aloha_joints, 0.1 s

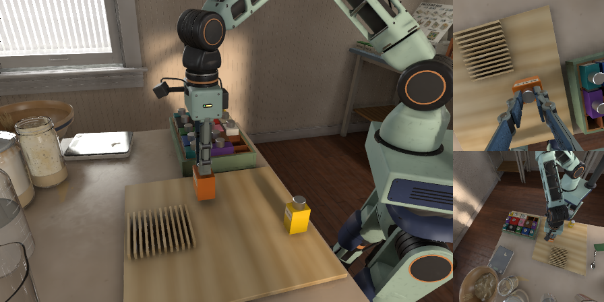R joints 21 45 63 101 -45 63 27, 487 194 114, 1 0 -100, 51 -86 0, 25. Torso joints 425. Base. Camera 290 762 480, 21 -85 -49, -97 -25 2
[0.366, 0.790, 1.105, 1.756, -0.792, 1.108, 0.469, 0.18, 0.425, 0.000, 0.000, 0.000]

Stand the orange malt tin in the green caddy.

[0.464, 0.724, 1.192, 1.737, -0.725, 1.194, 0.396, 0.01, 0.426, 0.000, 0.000, 0.000]
